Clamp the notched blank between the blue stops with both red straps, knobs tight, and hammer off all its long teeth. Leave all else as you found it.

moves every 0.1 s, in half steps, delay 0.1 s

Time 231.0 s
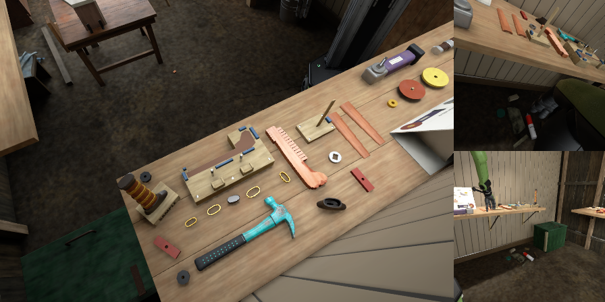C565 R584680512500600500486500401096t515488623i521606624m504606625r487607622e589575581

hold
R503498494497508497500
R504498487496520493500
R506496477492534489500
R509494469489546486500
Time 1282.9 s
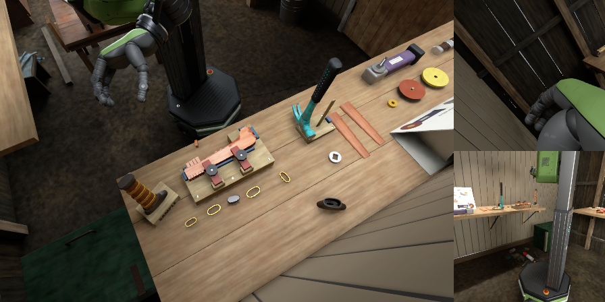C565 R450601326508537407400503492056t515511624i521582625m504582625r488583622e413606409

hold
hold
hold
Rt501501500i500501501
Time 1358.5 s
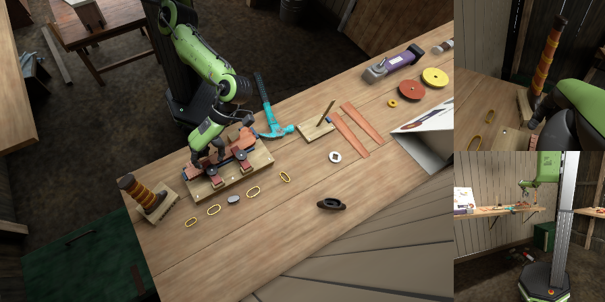C565 R487666319512595471408500462030t515516624i515578626m506544574r490540566e466621407

R500500500t500482501i504520501m498515537r499503529
Rt500477498i503522498m498547545r498531551
Rt501481497i504516497m499558532r498558545
Ri503508498m500540512r499557523
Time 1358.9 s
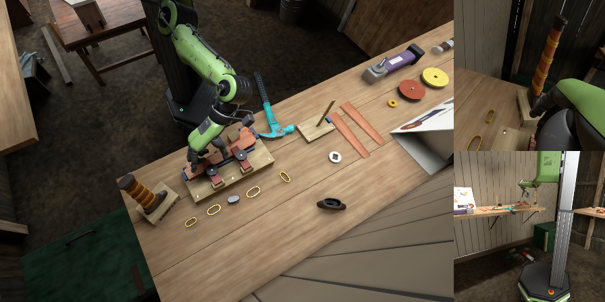C565 R487666319512595471408500462076t515495625i518600626m504573621r489555611e466621407

Rm500521501r500532504
Rr500516498
hold
Rm500502500
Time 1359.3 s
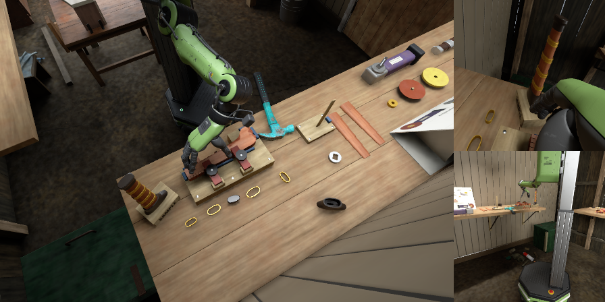C565 R487666319512595471408500462096t516488623i521605625m504605626r488605622e466621407

hold
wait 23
R515504517494500499500
R532508539488498500500
R548518570482496498500
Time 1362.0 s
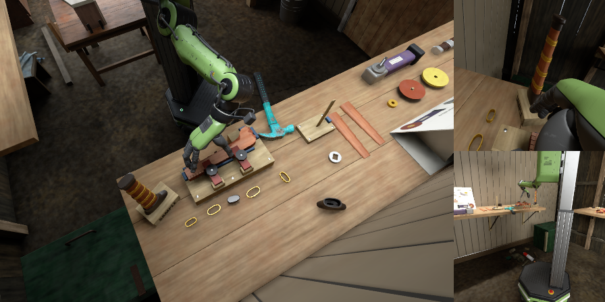C565 R489667321512594468408499462096t516488623i521605625m504606626r488606622e465622408

R554522595478492493500
R552528613480492487500
R544526617485490483500
R542528621489488476500
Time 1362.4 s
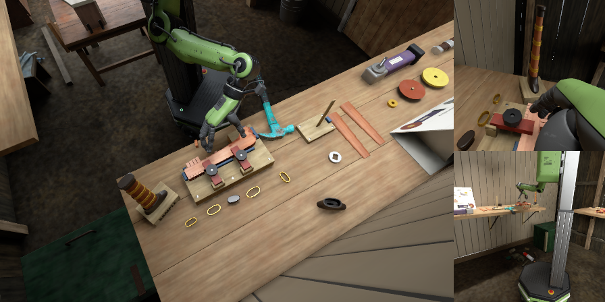C565 R501672344522587455410499456096t516488623i521605625m504606626r488606622e451636417

R539530619490486470500
R537536618493484465500
R534542616500482462500
R528548614506482461500
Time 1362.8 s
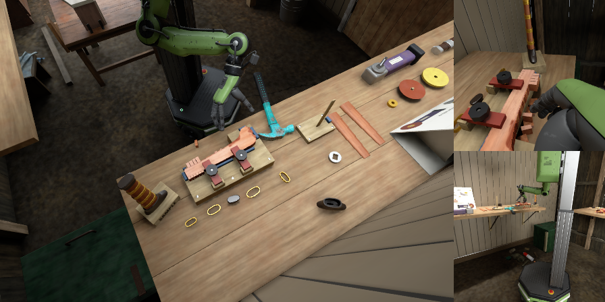C565 R509678368546576454417517446096t516488623i521605625m504606626r488606622e438643426

R523552614510480457500
R518556610514478452500
R516558607518476448500
R516558599521476447500
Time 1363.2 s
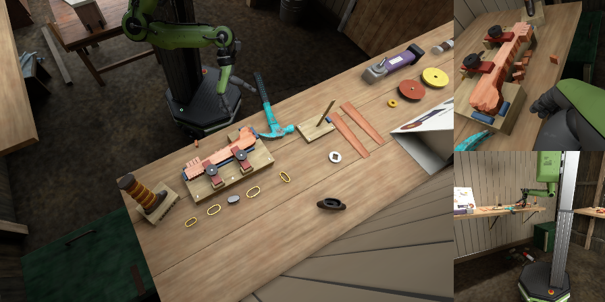C565 R513687389571562467433542439096t516488623i521605625m504606626r488606622e427645434

R516558591524476447500
R521558584526478448500
R526558580525482449500
R535554572518486452500
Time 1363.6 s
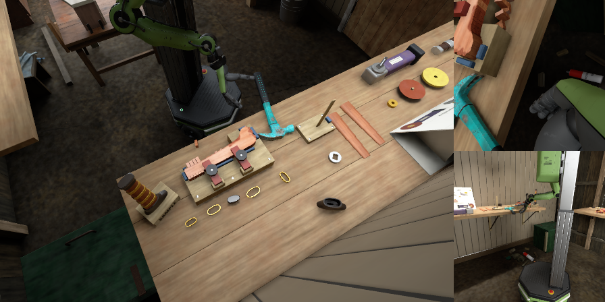C565 R518697408593535488465572441096t516488623i521605625m504606626r488606622e415645444

R543548563511492460500
R557530541504498474500
R567514518
R566504504497502498500
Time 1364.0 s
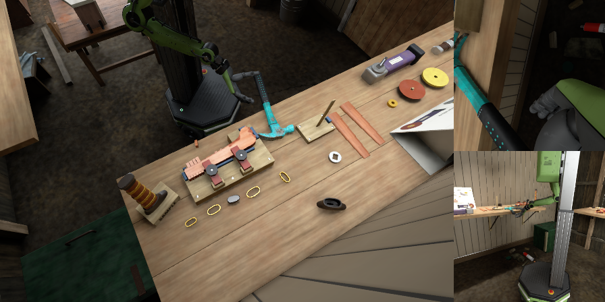C565 R529705418599512494487582445096t516488623i521605625m504606626r488606622e419655460

R555504499
R532502501
hold
hold
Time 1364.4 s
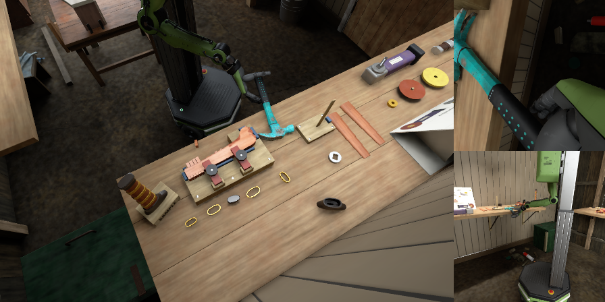C565 R538705418599512493486582444096t516488623i521605625m504606626r488606622e430661464

R500498500
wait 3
R500500500
hold
hold
